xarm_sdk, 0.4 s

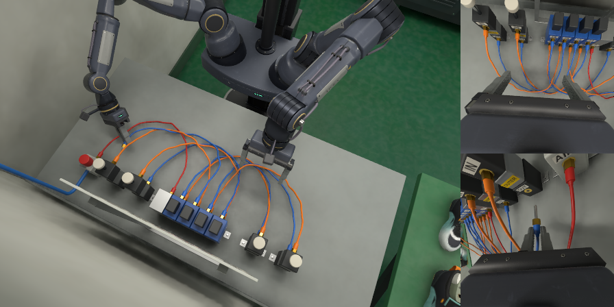R 595 -296 69, 43 50 -75, -6 -82 -58, 13. L 554 206 264, 39 -1 -92, -1 -100 0, 110. Base. Camera 812 226 1060, -32 -15 -94, -43 90 0
right.set_servo_cartesian([595.4, -296.4, 69.2, -142.6, -18.6, -17.6])
right.set_gripper_position(99)
left.set_servo_cartesian([554.0, 206.0, 264.4, 179.8, -23.2, -0.3])
left.set_gripper_position(847)
base.move(0.0, 0.0, 0.0)

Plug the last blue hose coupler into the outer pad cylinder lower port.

right.set_servo_cartesian([622.2, -269.0, 45.1, -134.5, -16.9, -16.5])
right.set_gripper_position(3)
left.set_servo_cartesian([553.8, 205.7, 264.5, 179.8, -23.2, -0.3])
base.move(-0.1, 0.0, 0.0)
